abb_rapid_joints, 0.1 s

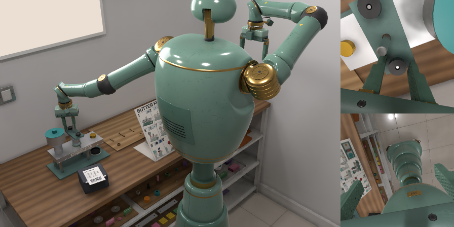R joints 124 8 -97 95 -90 104 -129, 347 26 582, 0 0 -100, 0 -100 0, 110. L joints -57 28 85 42 90 -91 155, -299 671 198, 0 0 -100, -81 58 0, 34. Torso joints 568. Base. Camera -934 -829 1113, 58 65 -48, 73 -68 -3
T_ROB_R: MoveAbsJ [123.6,8.3,-97.2,95.0,-90.0,103.5,-129.0], vmax, fine, tool0;
T_ROB_R: g_MoveTo 110.0;
T_ROB_L: MoveAbsJ [-57.4,27.7,84.7,41.6,90.3,-90.9,155.3], vmax, fine, tool0;
T_ROB_L: g_MoveTo 33.9;
Set_torso [567.7];
Set_base [0.0,0.0,0.0];

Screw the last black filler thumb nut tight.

T_ROB_L: MoveAbsJ [-57.3,27.9,84.7,41.3,90.2,-90.8,154.7], vmax, fine, tool0;
T_ROB_L: g_MoveTo 16.9;
